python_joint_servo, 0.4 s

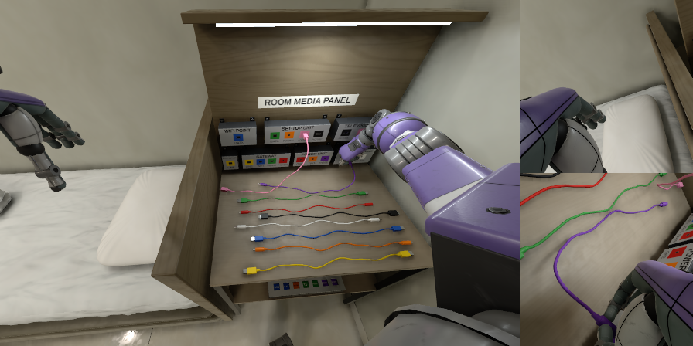R joints 72 53 -30 19 78 -72 -131, 460 -635 866, 20 -45 -87, 26 88 -40, 1, tips 19 35 106, 19 55 109, 7 45 63, -11 43 56. L joints 98 45 -50 122 63 -107 61, 468 152 1187, 0 0 -100, -100 0 0, 96, tips 15 12 123, 21 -106 124, 4 -106 125, -13 -107 122. Torso joints 483. Base. Head -27 46. Camera 131 -36 1376, 62 -31 -72, -45 -89 0
right.servo_j([1.254, 0.933, -0.530, 0.332, 1.357, -1.262, -2.286])
right.gripper.move(0.001)
right.move_thumb(0.019, 0.035, 0.106)
right.move_index(0.019, 0.055, 0.109)
right.move_middle(0.007, 0.045, 0.063)
right.move_ring(-0.011, 0.043, 0.056)
left.servo_j([1.712, 0.786, -0.868, 2.122, 1.101, -1.875, 1.058])
left.gripper.move(0.096)
left.move_thumb(0.015, 0.012, 0.123)
left.move_index(0.021, -0.106, 0.124)
left.move_middle(0.004, -0.106, 0.125)
left.move_ring(-0.013, -0.107, 0.122)
torso.move(0.483)
base.move(0.000, 0.000, 0.000)
head.move(-0.467, 0.799)

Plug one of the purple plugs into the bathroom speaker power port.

right.servo_j([1.255, 0.932, -0.530, 0.330, 1.358, -1.262, -2.288])
right.gripper.move(0.000)
right.move_thumb(0.020, 0.046, 0.100)
right.move_index(0.021, 0.044, 0.101)
